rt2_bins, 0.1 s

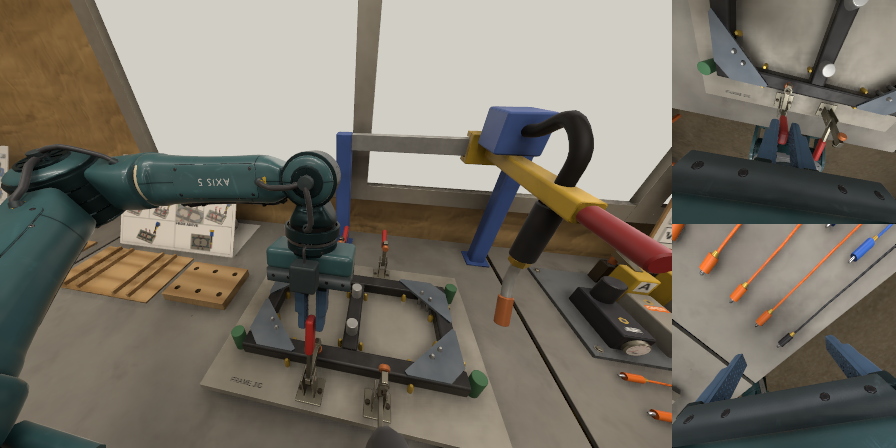R 192 -496 73, 1 0 -100, -50 -87 0, 110. L 310 91 162, -23 0 -97, 0 -100 0, 15. Base. Camera 116 17 462, 83 16 -54, 19 -98 0

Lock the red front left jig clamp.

0 128 128 128 128 128 128 0 128 128 128 128 128 128 186 128 128 128
